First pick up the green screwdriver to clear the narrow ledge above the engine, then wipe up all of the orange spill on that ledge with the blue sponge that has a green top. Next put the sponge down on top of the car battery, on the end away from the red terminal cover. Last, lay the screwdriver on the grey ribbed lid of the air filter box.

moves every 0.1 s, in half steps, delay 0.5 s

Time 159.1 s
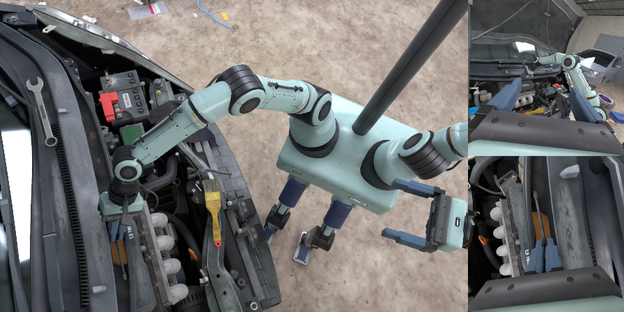C562 R450761321480585451412463471008e522683384 L595681318406510532532491594094e684660364

hold
hold
R506486501 L475518506497500491496
R511468504 L447538511493502483490
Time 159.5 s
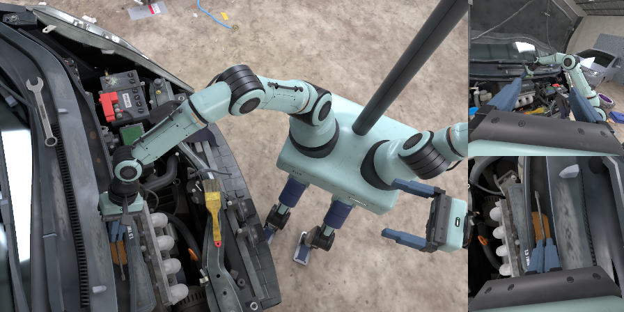C562 R450761321480585451412462471005e522683384 L594681318406510532532491594094e684660364

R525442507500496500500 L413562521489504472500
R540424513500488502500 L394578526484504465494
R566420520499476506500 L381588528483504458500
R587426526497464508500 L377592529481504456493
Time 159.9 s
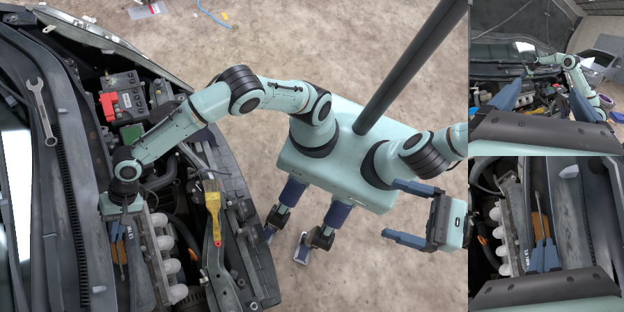C562 R450761321480585451412462471005e522683384 L594681318406510532532491594092e684660364

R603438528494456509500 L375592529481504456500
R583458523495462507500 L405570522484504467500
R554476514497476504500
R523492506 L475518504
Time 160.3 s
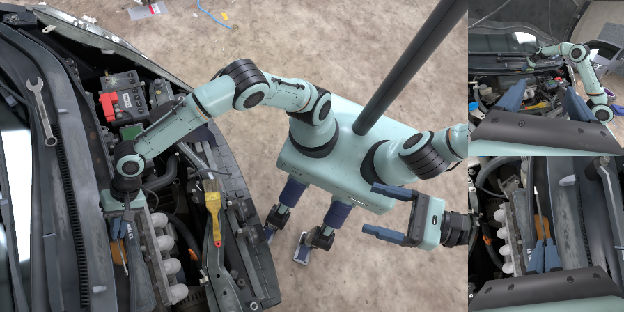C562 R453755322481584450412462470006e525679386 L584688320408522533532491594078e680660361

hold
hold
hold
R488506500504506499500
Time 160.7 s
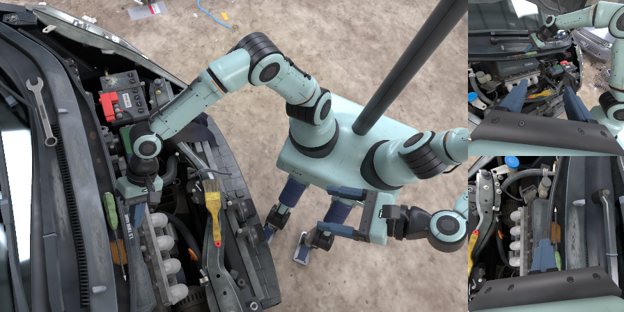C562 R467744326488582445423457454000e533669399 L565703325418546532533493594071e670659351

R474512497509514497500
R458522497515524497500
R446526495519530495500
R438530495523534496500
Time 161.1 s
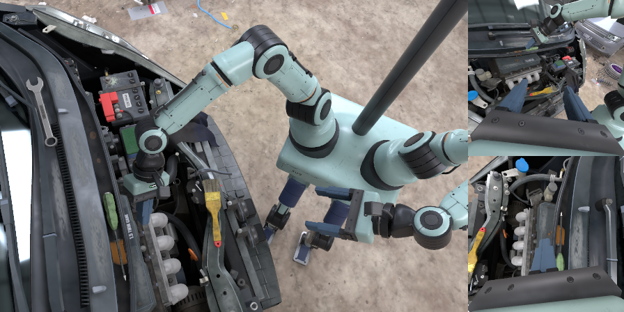C562 R469743327489582444424457451000e533668399 L563704325419549532533494594071e669659351

R438530495523536496500
R442528496523534496500
R450526497519528497540
R466520496513520498500
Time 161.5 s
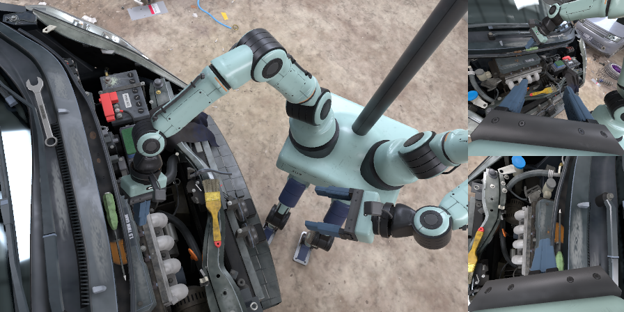C562 R465745327487585449420460455000e531671395 L563704325419549532533494594071e669659351

R480516497
hold
R496506499
R498502500500500500500
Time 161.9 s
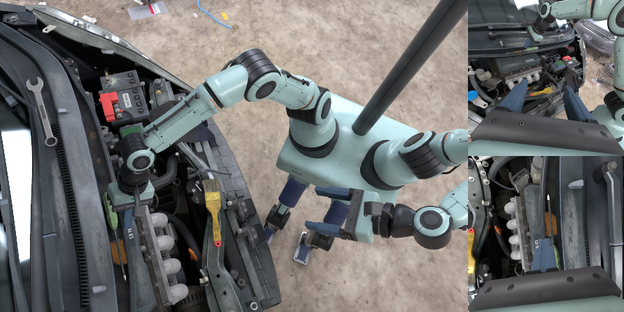C562 R456750326481591463412467466000e528677384 L563704325419549532533494594071e669659351

hold
hold
hold
hold
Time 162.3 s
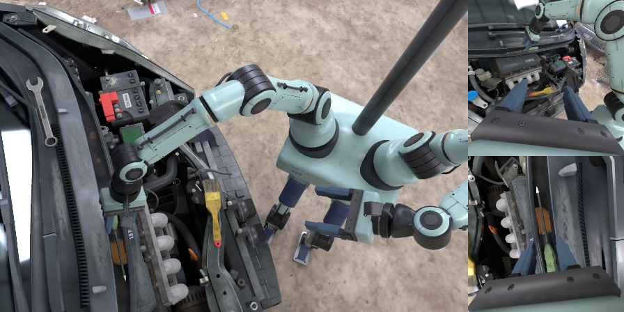C562 R453752325479592468410469470040e527680381 L563704325419549532533494594071e669659351

hold
R498508498500500500470
R497516495
R494530491
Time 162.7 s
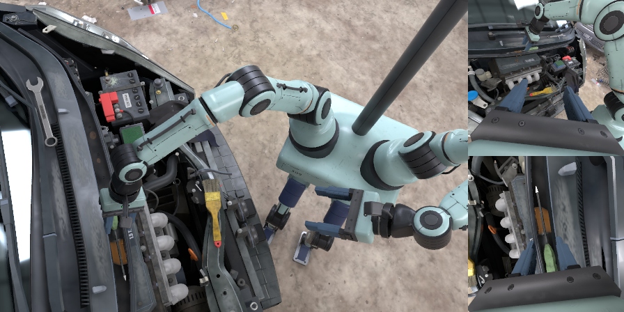C562 R452752325479592468410469470040e527680381 L563704325419549532533494594071e669659351

R490540486
R489546484
R488546486
R492536488
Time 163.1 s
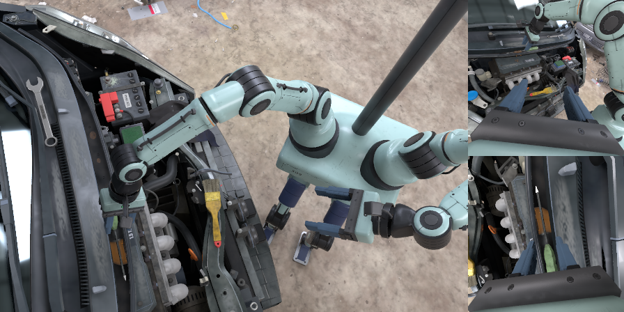C562 R452753325479592468410469470011e527680381 L563704325419549532533494594071e669659351

R494524491
hold
hold
hold
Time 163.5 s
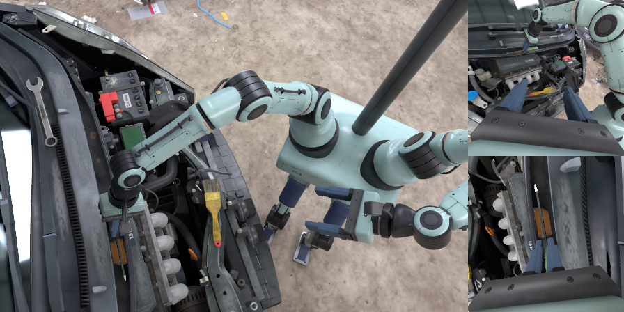C562 R451759323479592468410469470010e525684378 L563704325419549532533494594071e669659351

hold
R500506500500500500490
hold
hold
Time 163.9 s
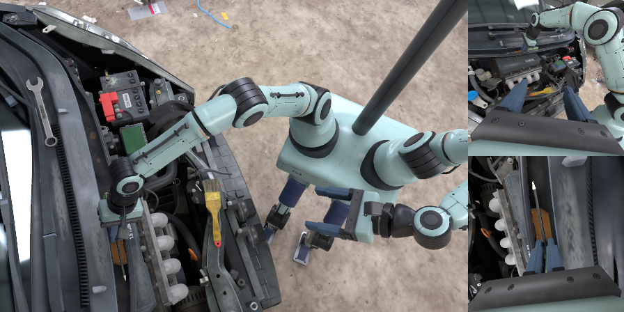C562 R450762322479592468410469470010e524686377 L563704325419548532533494594071e669659351

hold
hold
hold
R504488501 L500500500500500500484
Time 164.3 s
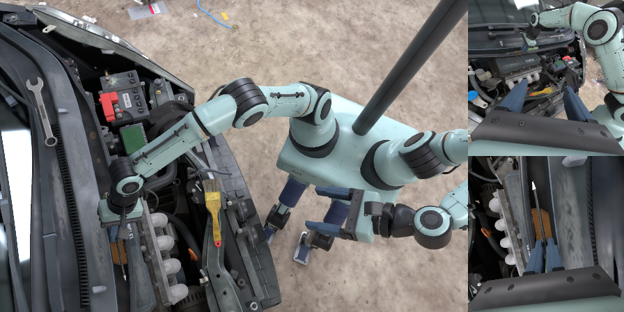C562 R450762322479592468410469470005e524686377 L563704325419548532533494594071e669659351

R511468504
R527442509498494500500
R544422514496486501500 L498502502
R568420520493474503500 L487512506499500494500
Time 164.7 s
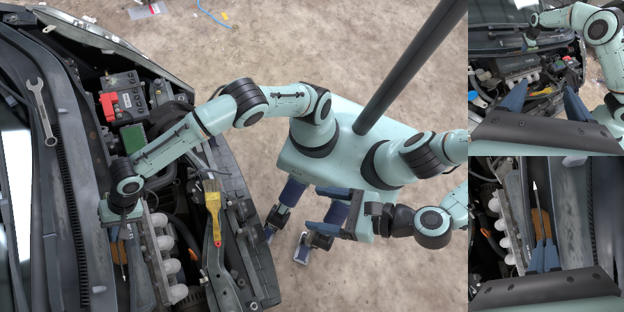C562 R450762322479592468410469470005e524686377 L563704325419548532533494594071e669659351

R583428525491462505500 L471524513496500487500
R596444529489454504500 L454540520493500481500
R604458535489450504500 L443552526490500474500
R607472537487448506500 L436560529491500472500
